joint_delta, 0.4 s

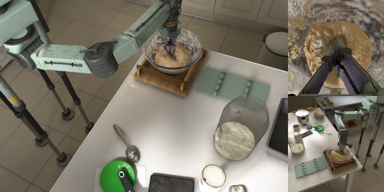R joints -7 102 -87 80 102 -94 125, 620 436 95, 0 1 -100, 60 80 1, 0. Torso joints 587. Base. Camera 1069 -302 912, -39 45 -81, 81 58 -6

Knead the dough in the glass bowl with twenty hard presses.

R500496495501497502500500 B500500500
